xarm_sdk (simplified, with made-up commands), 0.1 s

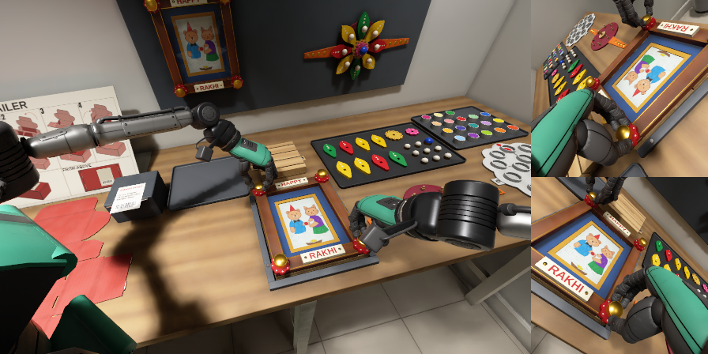R 452 23 61, 0 -1 -100, 70 71 -1, 17, tips 14 30 124, 24 63 125, 5 61 125, -10 42 56, -22 42 51. L 494 300 62, 0 1 -100, -46 89 1, 17, tips 16 -29 124, 24 -61 126, 6 -62 125, -10 -42 56, -22 -42 51. Base. Head 30 35. Camera 141 43 481, 62 41 -67, 49 -87 -7
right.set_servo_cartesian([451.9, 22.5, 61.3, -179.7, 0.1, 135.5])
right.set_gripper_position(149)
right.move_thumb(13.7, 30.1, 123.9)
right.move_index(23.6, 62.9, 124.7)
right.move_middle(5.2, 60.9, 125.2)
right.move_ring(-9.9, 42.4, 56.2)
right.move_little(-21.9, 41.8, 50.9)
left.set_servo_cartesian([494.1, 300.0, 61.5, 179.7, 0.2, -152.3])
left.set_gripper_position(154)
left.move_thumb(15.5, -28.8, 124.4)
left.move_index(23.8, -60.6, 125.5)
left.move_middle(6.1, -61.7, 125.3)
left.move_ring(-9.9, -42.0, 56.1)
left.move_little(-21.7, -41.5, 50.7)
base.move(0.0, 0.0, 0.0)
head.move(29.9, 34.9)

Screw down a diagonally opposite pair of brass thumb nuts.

right.set_servo_cartesian([453.1, 23.2, 60.9, -180.2, 0.1, 105.0])
right.set_gripper_position(18)
right.move_thumb(18.1, 55.9, 114.0)
right.move_index(22.1, 50.1, 120.1)
right.move_middle(5.2, 48.3, 119.5)
right.move_ring(-10.4, 41.9, 56.8)
right.move_little(-21.5, 41.8, 50.8)
left.set_servo_cartesian([493.5, 299.5, 61.1, 179.7, 0.2, -182.3])
left.set_gripper_position(23)
left.move_thumb(17.7, -57.2, 113.8)
left.move_index(21.7, -45.6, 119.5)
left.move_middle(5.6, -48.8, 119.6)
left.move_ring(-10.0, -42.2, 56.0)
left.move_little(-20.9, -40.8, 51.0)
base.move(0.0, 0.2, 0.0)
head.move(29.9, 34.8)
